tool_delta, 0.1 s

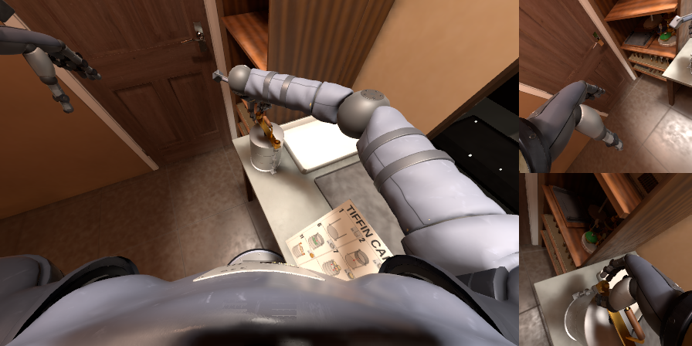R -9 472 548, 0 100 0, 50 0 87, 34, tips 15 22 124, 24 71 125, 6 72 125, -10 41 64, -22 39 58. L -403 242 360, 0 100 0, 1 0 -100, 96, tips 15 12 123, 21 -106 124, 4 -106 125, -13 -107 122, -28 -104 102. Base. Camera 1484, 0 86 51, 100 0 0

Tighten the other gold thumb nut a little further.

R500500492500500500502t500499500i500501500m500501500r500500501l500500502 L500500500 B500500500
